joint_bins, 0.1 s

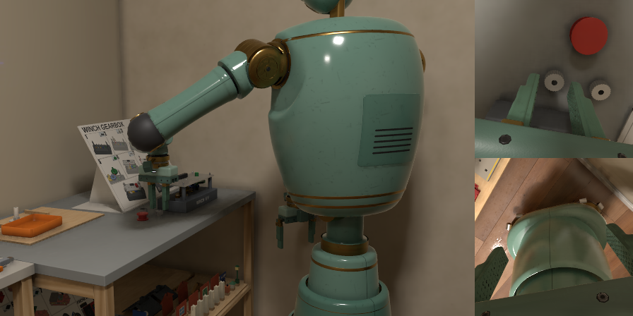R joints 4 2 -42 90 34 -107 76, 283 -39 683, 0 0 -100, 0 -100 0, 110. L joints 21 59 -32 104 90 -103 8, 390 386 832, 0 0 -100, 79 61 0, 33. Torso joints 363. Base. Camera -1011 868 1202, 87 -47 -15, -47 -88 0

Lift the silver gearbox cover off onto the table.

128 128 128 128 128 128 128 255 135 136 128 137 141 119 137 70 128 128 128 128
